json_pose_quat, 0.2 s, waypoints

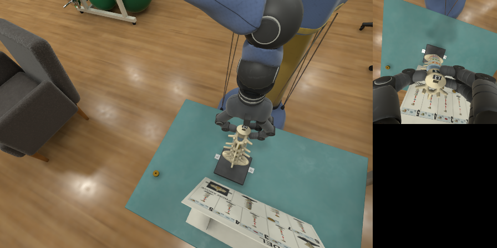R 634 141 301, 0 2 -100, -38 93 1, 29, tips 0 -28 159, 15 19 158, -15 29 161. Base. Camera 927 216 871, -34 -36 -87, -57 81 -11
{"arm": {"position": [0.634, 0.141, 0.301], "rotation": [0.003, -0.193, 0.981, 0.008], "gripper": 0.029, "thumb": [0.000, -0.028, 0.159], "index": [0.015, 0.019, 0.158], "middle": [-0.015, 0.029, 0.161]}, "base": [0.000, 0.000, 0.000]}

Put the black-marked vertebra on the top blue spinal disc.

{"arm": {"position": [0.634, 0.140, 0.297], "rotation": [0.004, -0.197, 0.980, 0.015], "gripper": 0.015, "thumb": [0.000, -0.020, 0.156], "index": [0.015, 0.017, 0.157], "middle": [-0.015, 0.016, 0.156]}}
